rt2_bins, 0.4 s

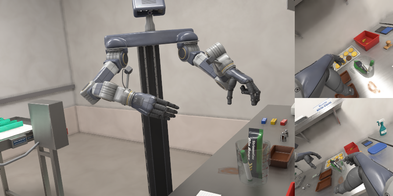R 650 -56 298, -24 87 -42, 97 26 0, 85, tips 15 -4 125, 21 97 126, 4 96 126, -12 97 122, -28 96 106. L 654 239 282, 11 -6 -99, -77 -64 -5, 84, tips 15 3 125, 24 -96 126, 6 -96 125, -10 -40 66, -21 -39 60. Camera 1640 -267 531, -97 13 -19, 15 98 -9

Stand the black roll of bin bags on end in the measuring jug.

0 128 128 128 128 128 128 30 128 128 128 128 128 128 128 128 128 128 128 128 128 128 128 93 125 136 128 128 128 16 128 129 128 128 127 128 128 127 128 128 128 128 128 128 128
